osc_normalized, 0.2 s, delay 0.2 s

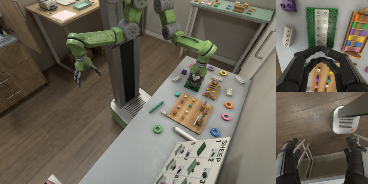R 50 -406 103, 0 0 -100, 0 100 0, 126, tips 18 -74 147, 18 74 147, -18 74 147, -18 -74 147. L 503 82 61, 1 0 -100, 95 31 1, 0, tips 19 2 144, 18 -7 145, -18 -5 146, -18 4 146. Base. Camera 774 -641 786, -48 43 -76, 67 74 0

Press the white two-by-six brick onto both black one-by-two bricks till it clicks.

[0.000, 0.000, 0.000, 0.000, 0.000, 0.000, -1.00, 0.000, 0.000, 0.000, 0.000, 0.000, 0.000, 0.000, 0.000, 0.000, 0.000, 0.000, 0.000, -0.023, 0.061, 0.110, 0.005, 0.002, -0.029, 0.32, -0.005, 0.174, 0.041, 0.000, -0.212, 0.063, 0.000, -0.222, 0.066, 0.000, 0.224, 0.066, 0.000, 0.000, 0.000]
